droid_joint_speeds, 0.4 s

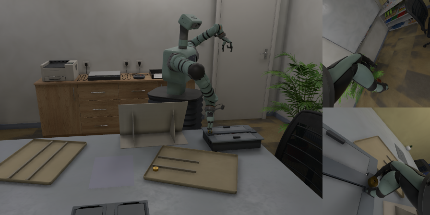R joints 76 69 -116 125 -163 102 -43, 325 -357 92, -1 0 -100, 16 -99 -1, 22, tips 13 15 104, 13 63 105, 6 36 62. L joints -59 81 97 121 137 -100 46, 262 463 489, 0 0 -100, -100 0 0, 34, tips 12 -7 105, 12 -72 105, 5 -37 62. Torso joints 297. Base. Camera 632 -1883 742, -36 88 -31, 92 38 0

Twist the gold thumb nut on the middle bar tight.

[-0.01, 0.02, -0.01, 0.00, -0.01, -0.02, 0.00, 0.75, 0.000, 0.007, 0.000, 0.000, -0.004, 0.000, 0.000, 0.000, 0.000, 0.00, 0.00, 0.00, 0.00, 0.00, 0.00, 0.00, 0.58, 0.000, 0.000, 0.000, 0.000, 0.000, 0.000, 0.000, 0.000, 0.000, 0.000, 0.000, 0.000, 0.000]
